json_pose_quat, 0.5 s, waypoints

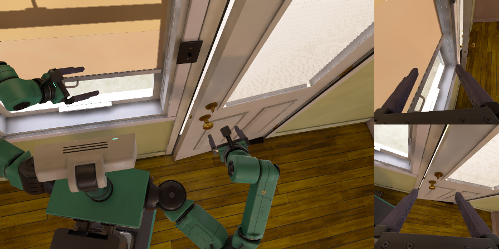R 290 -340 1276, 67 8 -74, 40 -87 28, 80. L 374 124 1292, 64 -52 -57, -71 -68 -18, 80. Camera -44 -138 2117, 38 -8 -92, 14 -98 15
{"right": {"position": [0.290, -0.340, 1.276], "rotation": [0.056, 0.899, 0.247, 0.357], "gripper": 0.080}, "left": {"position": [0.374, 0.124, 1.292], "rotation": [0.105, 0.797, -0.389, 0.450], "gripper": 0.080}}

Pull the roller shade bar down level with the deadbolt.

{"right": {"position": [0.388, -0.348, 1.191], "rotation": [-0.046, 0.874, 0.270, 0.402]}, "left": {"position": [0.369, 0.161, 1.272], "rotation": [0.026, 0.896, -0.135, 0.422]}}
